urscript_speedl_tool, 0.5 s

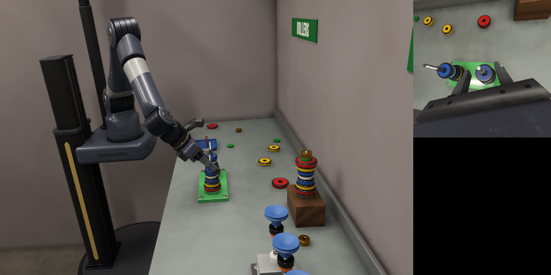R -29 464 963, 62 76 19, 30 0 -96, 56. Base. Camera 580, -3 36 93, 100 9 0

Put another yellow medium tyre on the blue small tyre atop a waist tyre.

speedl(in_tool([0.170, -0.084, -0.009, 0.13, 0.00, -0.15]), a=5)
rq_move(98)
set_base([0.000, 0.000, 0.000])
